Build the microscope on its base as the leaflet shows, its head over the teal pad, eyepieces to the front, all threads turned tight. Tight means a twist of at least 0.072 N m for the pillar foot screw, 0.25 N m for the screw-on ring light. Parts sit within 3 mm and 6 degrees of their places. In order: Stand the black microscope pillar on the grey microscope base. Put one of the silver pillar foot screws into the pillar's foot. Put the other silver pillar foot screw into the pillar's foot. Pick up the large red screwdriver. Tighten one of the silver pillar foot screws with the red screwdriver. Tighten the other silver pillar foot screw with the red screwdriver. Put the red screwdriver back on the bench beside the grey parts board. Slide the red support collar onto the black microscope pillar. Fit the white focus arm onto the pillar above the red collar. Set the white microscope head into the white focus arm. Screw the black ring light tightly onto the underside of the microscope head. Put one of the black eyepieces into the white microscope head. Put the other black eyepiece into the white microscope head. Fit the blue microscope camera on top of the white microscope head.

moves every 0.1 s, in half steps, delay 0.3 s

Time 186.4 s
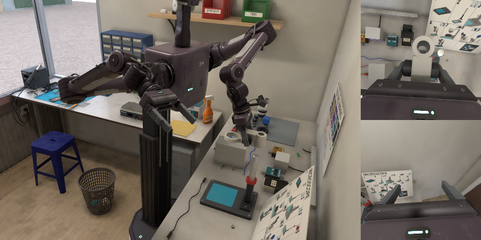C527 R506593424567542439441481422110e401597498 L578651502532594487461500408080e592552566

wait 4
L489496481
L480496459
L477498448
L477498448498500499500
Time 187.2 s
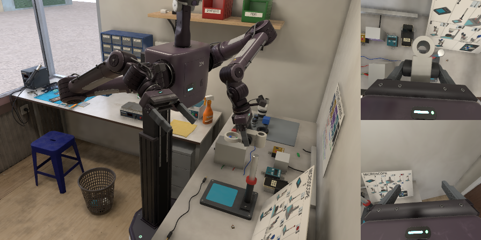C527 R506593424567542439441481422110e401597498 L578651502532594487461500408080e592552566

L482504464
L490508484
L497512496
L501512503498500499500
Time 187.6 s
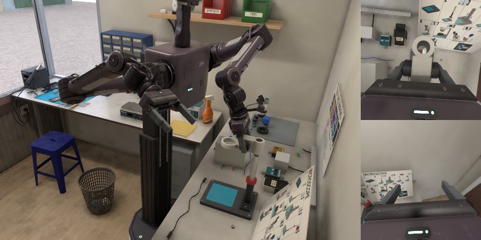C527 R506593423567543439441481422110e401597498 L572651490532594487461500408080e585554558

L500512504
L498512504
hold
hold
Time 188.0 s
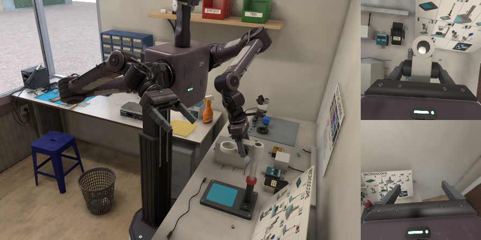C527 R506593424567542439441480422110e401597498 L572655488532594486461500408080e584557555

L498494504
hold
L500498504
L500518504
L498540504e493520483
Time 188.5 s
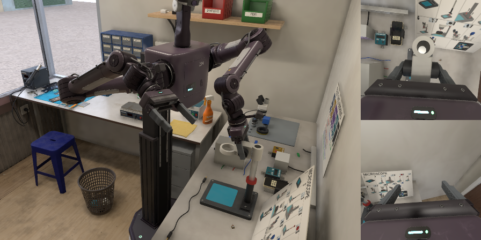C527 R506593424567542439441481422110e401597498 L572657488532594486461500408080e584558554

L498554504e493528479
L498556504e494536477
L498558504e496538480
L500556504e502546483
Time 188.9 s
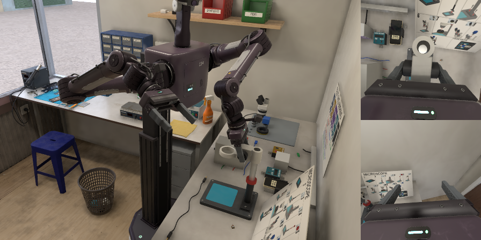C527 R506593424567542439441481422110e401597498 L572662488532594486461500408080e584560552

L500548504e511556487
L498538504e513552493
L500524504e507538495
L498512504e505524498
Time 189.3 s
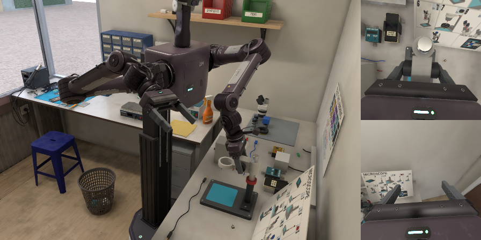C527 R506593424567542439441481422110e401597498 L572676488532594486461500408080e584569548

L498502504
hold
hold
L501500503500500500518
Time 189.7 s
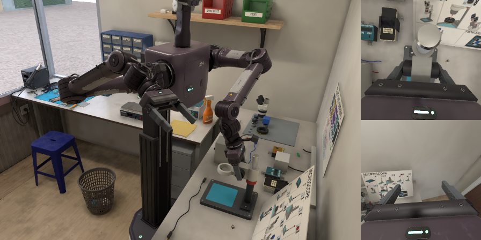C527 R506593424567543439441481422110e401597498 L572683488532594486461500408080e586578548

hold
hold
hold
hold
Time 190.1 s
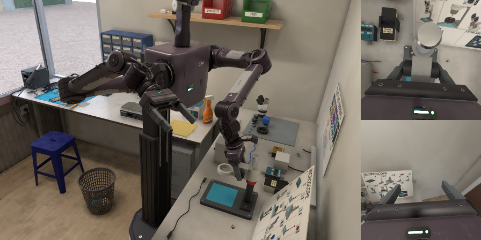C527 R506593424567542439441481422110e401597498 L572684488533594486461500408080e586578548

hold
hold
hold
L489474508
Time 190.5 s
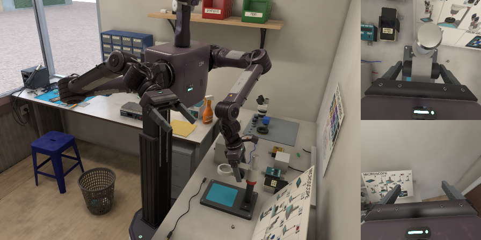C527 R506593424567542439441481422110e401597498 L572684488533594486461500408098e586578548

L481448511
L479436512
L482434518500502500500
L506436541500512500500
L537444565499522497500
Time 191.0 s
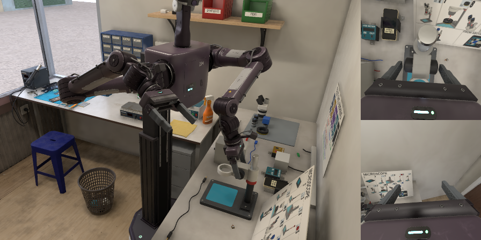C527 R506593424567542439441481422110e401597498 L570678489532594486461500408098e587575548

L567466580499524497500
L585490585500520500500e566476600
L593506578500514500500
L598516569500510500500
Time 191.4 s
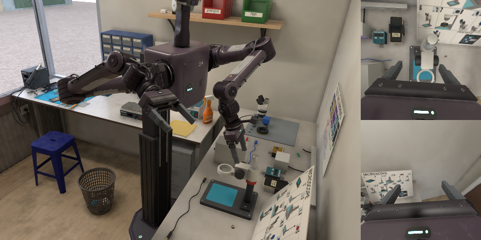C527 R505593424567542439441481422110e401597498 L571665497532593483453500412098e593566558

L598522567502508501500
L600524568502508501500e536514603
L596522572502508501500e527514607
L590516576502510501500e522532616
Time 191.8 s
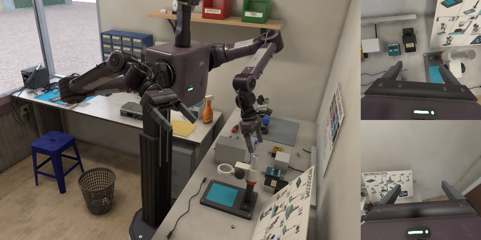C527 R506592424567542439441480422110e401597498 L592665514530593479442500418098e608563581

L572508567500510500500e514540606
L552504553500508500500e506538581
L527502527e503526544
L507500508e501510512
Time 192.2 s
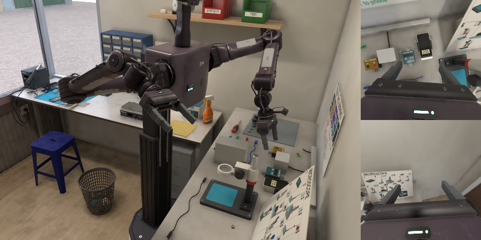C527 R506593424567542439441481422110e401597498 L614670529527594478437500422098e615568606

hold
hold
L499498502
hold
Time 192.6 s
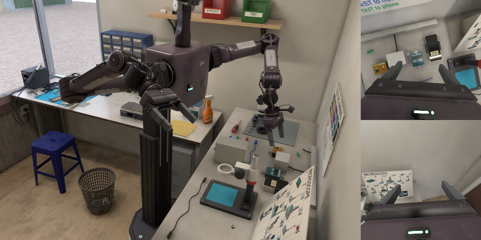C527 R506592424567542439441480422110e401598498 L621671536526594477434500425098e615574617

B500500503
B501499512
B502498524
B503498537
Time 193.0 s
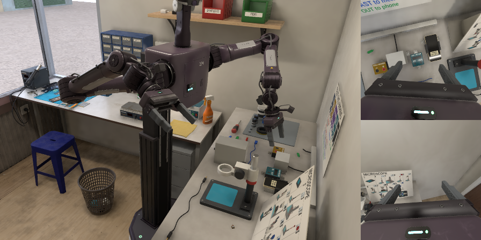C527 R506593424567542439441481422110e401597498 L621671535526594477434500425098e615574617

B504498548
B505497557
B506497565
B506497570
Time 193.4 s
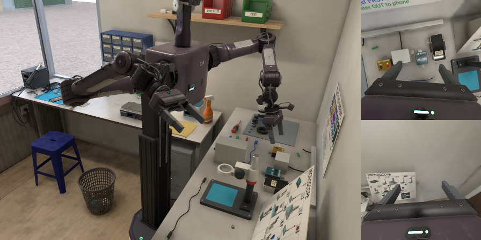C527 R516593424571542444446481418110e407597491 L623671543528594479440500420098e612574624

B506496573
B507496574
B507497573
B506497569
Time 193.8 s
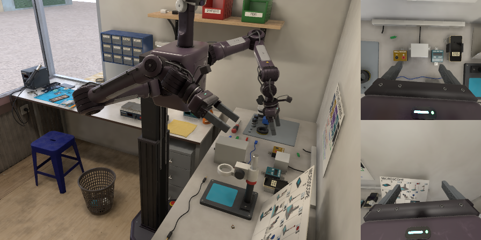C527 R551593430582543461466481408110e433597468 L629671570532594486459500409098e598574649

B505497562
B505497554
B504498544
B502498533
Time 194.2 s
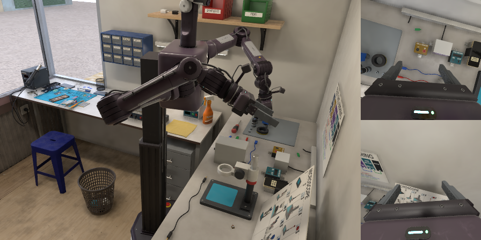C527 R583593443588543480487481403110e458597455 L628671596534594493480500402098e581574667

B501499521
hold
hold
hold
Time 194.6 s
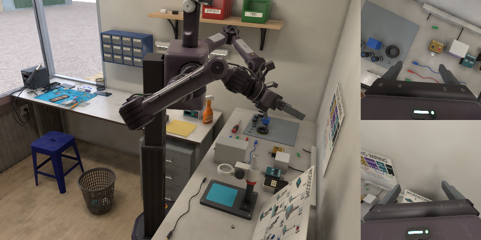C527 R598593453590543490498480402110e470597451 L625671610535594497491500400098e572574673

hold
hold
L504496529500502500500
L510494556499506497512
